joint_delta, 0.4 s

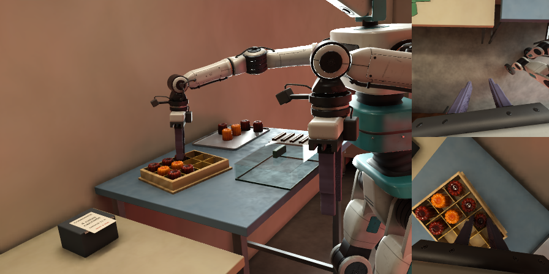R joints 90 15 -106 35 -79 77 -153, 662 -226 56, 8 -1 -100, -12 -99 0, 37. L joints 100 89 -87 104 -87 102 -15, 363 490 169, 0 0 -100, -51 -86 0, 50. Torso joints 384. Base. Camera 598 1148 508, -2 -96 -28, -99 5 -10

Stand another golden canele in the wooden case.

R506502501504501506502512 B500500500
